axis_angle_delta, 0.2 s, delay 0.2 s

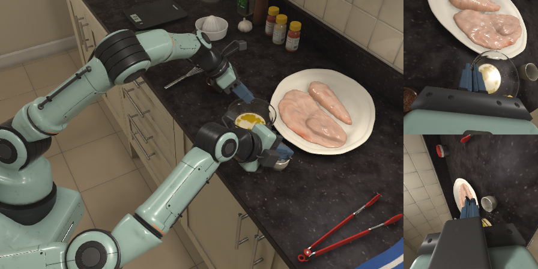R 570 317 1040, 59 58 -56, -35 -44 -83, 1. L 440 578 970, 66 13 -74, 36 -92 16, 6. Camera 551 -339 1722, -19 68 -70, 96 26 0

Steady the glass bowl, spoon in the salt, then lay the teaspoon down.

right position: 3.4 -5.3 -2.6; rotation: 0.49 0.77 -0.42 21.3; gripper: 0.0
left position: 0.0 0.0 0.0; rotation: -0.89 0.40 0.23 0.1; gripper: 0.0
